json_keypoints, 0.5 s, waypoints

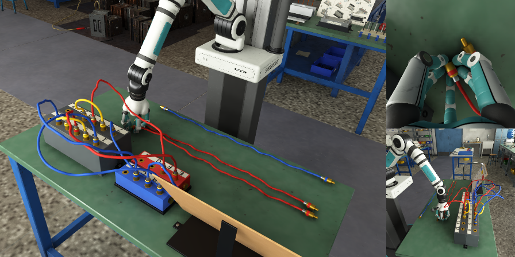R 581 -117 18, 1 -16 -99, -7 98 -16, 26, tips 0 -20 147, 18 -6 147, 12 17 147, -13 18 147, -19 -6 147. Base. Camera 1390 678 798, -70 -44 -57, -57 82 6
{"arm": {"points": [579.8, -97.7, 136.3, 582.8, -139.9, 21.7, 579.7, -94.4, 14.1], "thumb": [0.0, -20.3, 147.2], "index": [18.4, -6.1, 146.7], "middle": [11.7, 16.9, 147.0], "ring": [-13.5, 18.0, 146.7], "little": [-18.5, -6.1, 146.8]}, "base": [0.0, 0.0, 0.000]}

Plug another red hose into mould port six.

{"arm": {"points": [576.2, -44.9, 120.8, 581.8, -130.1, 33.9, 579.4, -95.4, 9.9], "thumb": [0.0, -18.0, 146.0], "index": [11.5, -3.6, 145.5], "middle": [9.6, 13.9, 145.7], "ring": [-11.5, 16.1, 145.3], "little": [-12.6, -3.7, 145.5]}, "base": [-0.5, -0.2, 0.000]}
